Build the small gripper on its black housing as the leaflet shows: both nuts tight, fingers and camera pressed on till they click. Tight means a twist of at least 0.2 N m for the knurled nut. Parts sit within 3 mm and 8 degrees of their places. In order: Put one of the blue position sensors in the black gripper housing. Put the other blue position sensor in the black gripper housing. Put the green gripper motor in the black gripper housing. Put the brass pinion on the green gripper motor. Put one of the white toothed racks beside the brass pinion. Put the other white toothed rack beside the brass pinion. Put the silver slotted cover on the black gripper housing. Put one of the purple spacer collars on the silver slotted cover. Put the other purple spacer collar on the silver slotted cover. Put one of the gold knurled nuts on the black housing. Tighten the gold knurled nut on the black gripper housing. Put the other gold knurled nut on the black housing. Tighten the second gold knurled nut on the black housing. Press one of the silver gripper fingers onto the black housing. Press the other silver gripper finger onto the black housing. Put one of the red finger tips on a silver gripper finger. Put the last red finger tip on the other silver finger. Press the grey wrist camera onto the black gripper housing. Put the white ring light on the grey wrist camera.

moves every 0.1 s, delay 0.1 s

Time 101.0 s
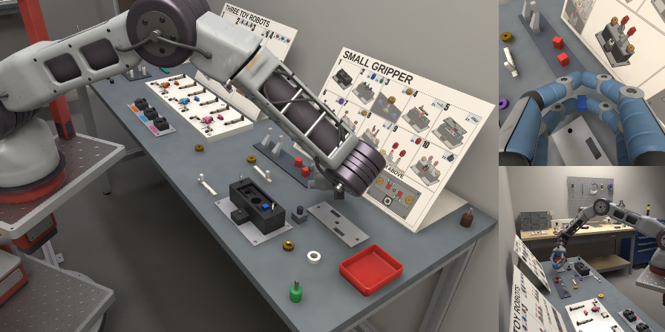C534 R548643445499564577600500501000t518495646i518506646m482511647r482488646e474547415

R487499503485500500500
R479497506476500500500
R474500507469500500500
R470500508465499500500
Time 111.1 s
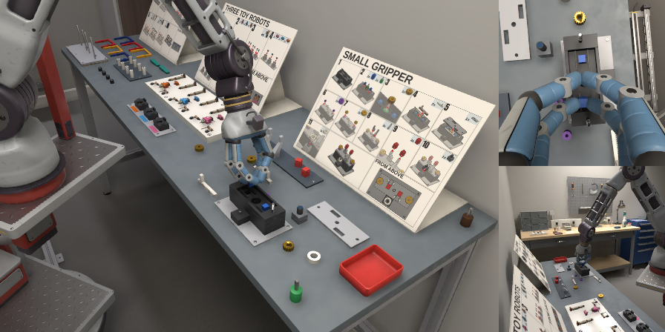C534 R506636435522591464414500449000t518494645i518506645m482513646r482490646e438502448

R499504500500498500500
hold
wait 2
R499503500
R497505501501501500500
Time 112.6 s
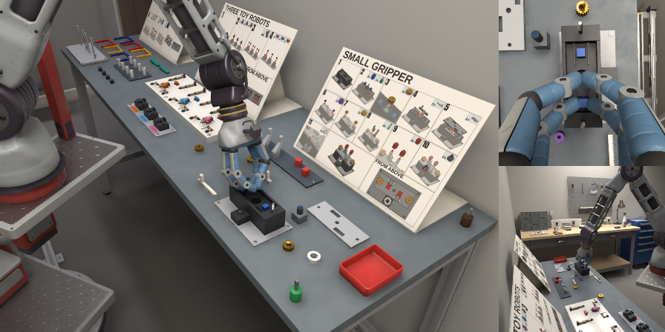C534 R505641436523591466416500445000t518494645i518506645m482513646r482490646e440503449

hold
hold
hold
Rt500506497
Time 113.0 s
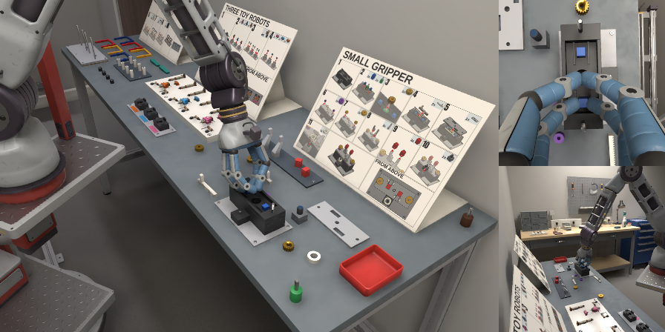C534 R505641436523591466416500446000t518494645i518506645m482513646r482490646e440504449

Rt500503498i500494497m500490496r500509496
Rt500496500i500503500m500497499r500501499
Rt500492501i500509501m500501500r500496500
Rt500492501i500509501m500502500r500496500
Rt500495501m500502500r500496500
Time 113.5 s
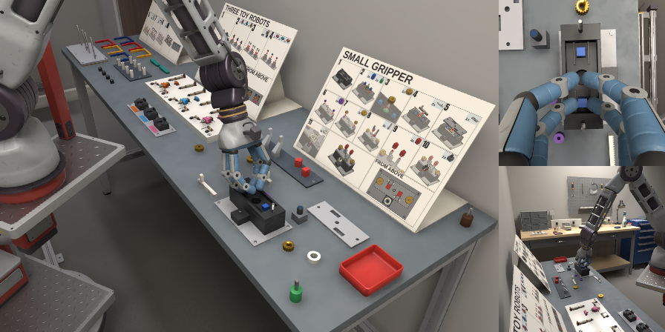C534 R505641436523591466416500445006t518488646i518510646m482514646r482487647e440504449

R500499500r500498500
R500494500
R500489500
R500486501
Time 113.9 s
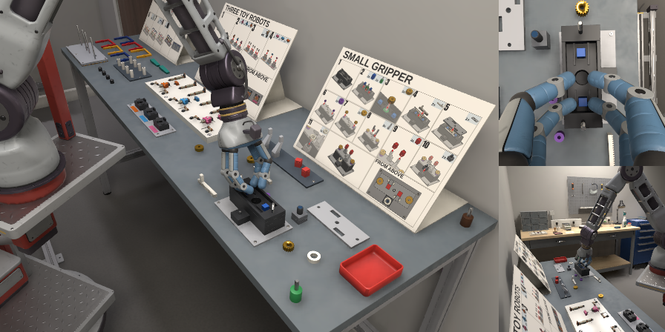C534 R505640436523591466416500445014t518485647i518515646m482515646r482485647e440503448

R500486500
R500491500
hold
R500500500
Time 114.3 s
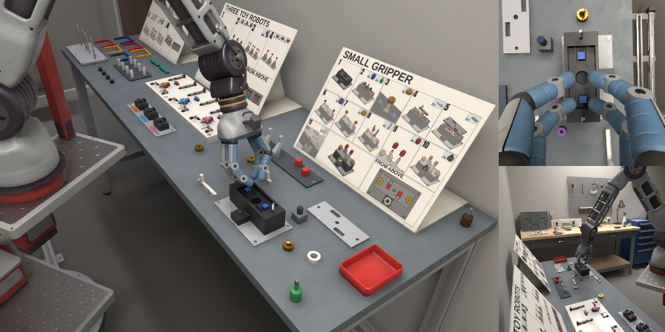C534 R505635436523591466416501446014t518485647i518515646m482515646r482485647e436501448

hold
R500498499t500498500i500502500m500502500r500498500
R501492495500502500500t500496500i500504500m500504500r500496500
R504486488500505500500
R509486471500510500500r500498500
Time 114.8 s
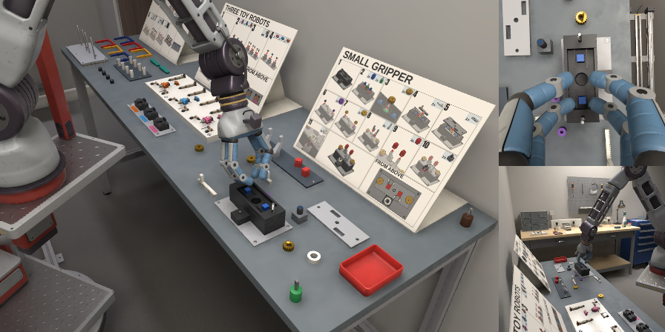C534 R505633434522591465415501447019t518482647i518517646m482518646r482482647e435500447

R514492453500516500500
R517497440500520500500
R519499436499522500500
R519499435499522500500
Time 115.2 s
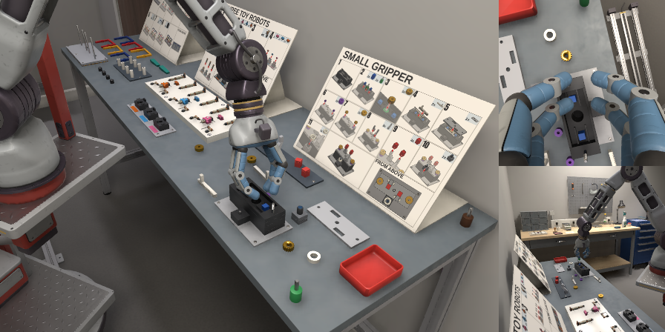C534 R511630415514591462405501468021t518481647i518519646m482519647r482481647e438501440

R519499435499522500500
R519499435499522500500
R519501436499522500500
R518506440499521500500
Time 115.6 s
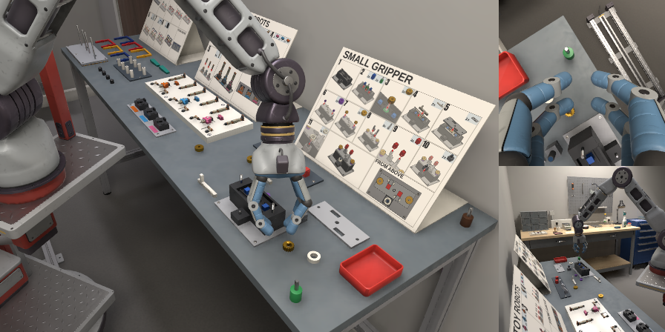C534 R518630388501591459400500499022t518481647i518519646m482519647r482481647e447508428

R516512447499518500500
R511518466499512500500
R505520484
R501514497499501500500
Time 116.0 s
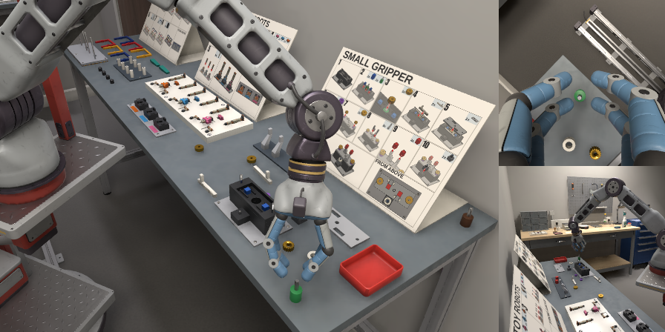C534 R523635370491591459402499521022t518481647i518519646m482519647r482481647e456520417

R500506499
hold
hold
R501507500500501499500
R502515500
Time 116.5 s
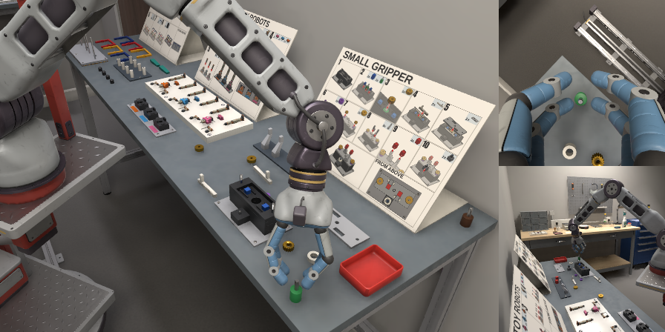C534 R524638370491591459402500521022t518481647i518519646m482519647r482481647e458522416

R502519500
R501517500
R500511500
hold
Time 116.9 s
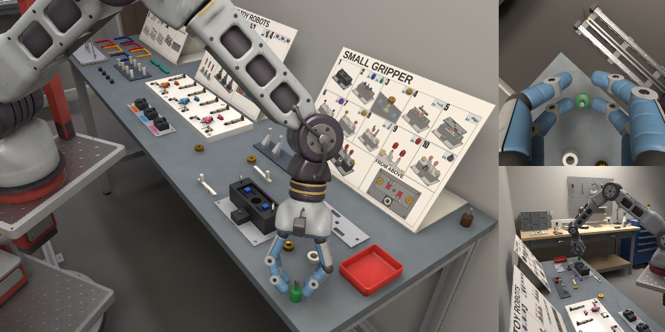C534 R524644370491591459402500522022t518481647i518519646m482519647r482481647e460525415

hold
Rt500502500i500499500m500498500r500502500
Rt500505500i500495500m500495500r500505500
Rt500505500
Rt500505500i500495500m500495500r500505500
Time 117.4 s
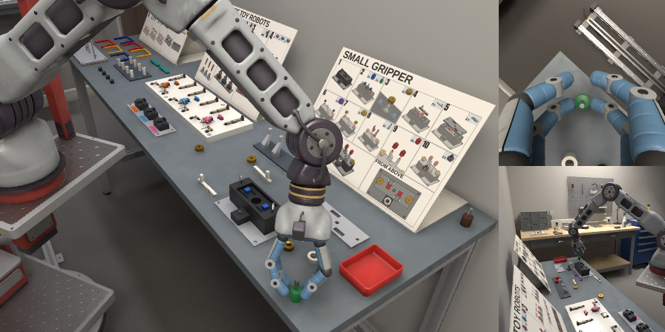C534 R524645370491591459402500522016t518484647i518516646m482516647r482484647e461526415

Rt500505500i500495500m500495500r500505500
Rt500505500i500495500m500495500r500505500
Rt500505500i500495500m500495500r500505500
Rt500505500i500495500m500495500r500505500
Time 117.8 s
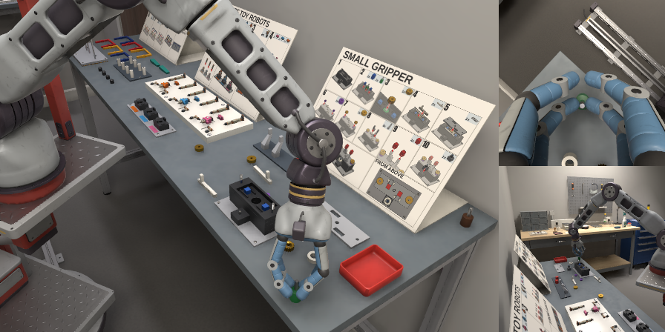C534 R524645370491591459402500522004t518491647i518511647m482511647r482489647e461526415

R500499500t500505500i500495500m500500499r500500499
R500494500t500501500i500499500m500497499r500503499
R500487500t500503498i500494497m500492497r500509497
R500481500t500507496i500489494m500486494r500514494
